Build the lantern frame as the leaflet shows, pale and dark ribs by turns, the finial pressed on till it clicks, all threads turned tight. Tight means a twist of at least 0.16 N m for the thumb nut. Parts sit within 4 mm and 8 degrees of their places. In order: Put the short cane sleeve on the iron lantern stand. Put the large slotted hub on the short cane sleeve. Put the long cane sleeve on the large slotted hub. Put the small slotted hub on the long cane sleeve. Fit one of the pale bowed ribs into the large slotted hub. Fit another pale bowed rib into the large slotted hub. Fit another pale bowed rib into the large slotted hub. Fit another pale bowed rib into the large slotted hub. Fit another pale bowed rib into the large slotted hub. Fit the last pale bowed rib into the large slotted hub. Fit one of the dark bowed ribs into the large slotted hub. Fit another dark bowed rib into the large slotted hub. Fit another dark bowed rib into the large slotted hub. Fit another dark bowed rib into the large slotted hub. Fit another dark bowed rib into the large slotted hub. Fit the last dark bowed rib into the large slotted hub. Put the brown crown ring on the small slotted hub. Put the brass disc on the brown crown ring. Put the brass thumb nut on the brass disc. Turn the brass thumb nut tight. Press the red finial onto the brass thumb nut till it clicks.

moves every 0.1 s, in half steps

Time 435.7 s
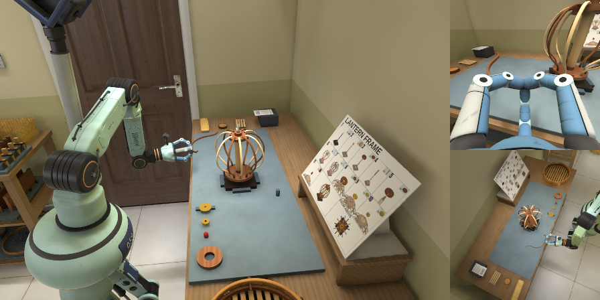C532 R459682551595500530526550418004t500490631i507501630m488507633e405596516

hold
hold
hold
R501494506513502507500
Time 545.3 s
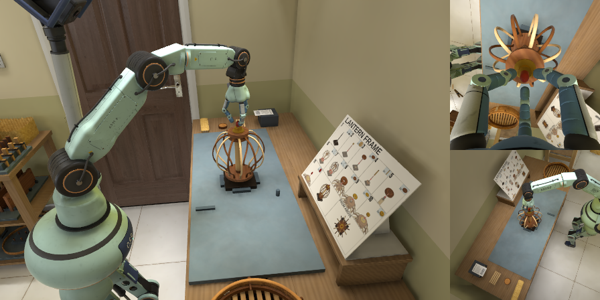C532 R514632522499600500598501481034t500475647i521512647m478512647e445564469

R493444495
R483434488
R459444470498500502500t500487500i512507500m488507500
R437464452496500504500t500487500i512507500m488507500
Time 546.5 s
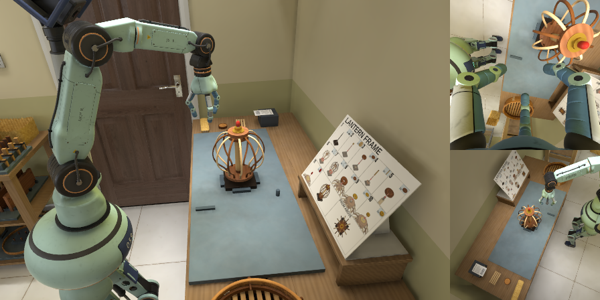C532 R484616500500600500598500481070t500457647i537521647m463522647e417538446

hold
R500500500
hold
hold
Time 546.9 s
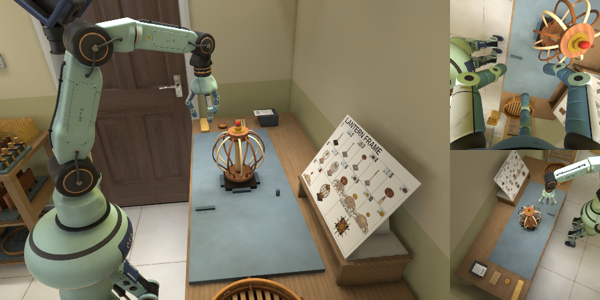C532 R484616499499600500598501481070t500457647i537521647m463522647e416538446

hold
hold
hold
hold
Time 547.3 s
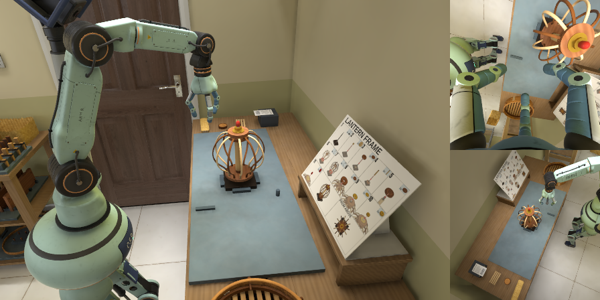C532 R484616499499600500598501481070t500457647i537521647m463522647e417538446

done
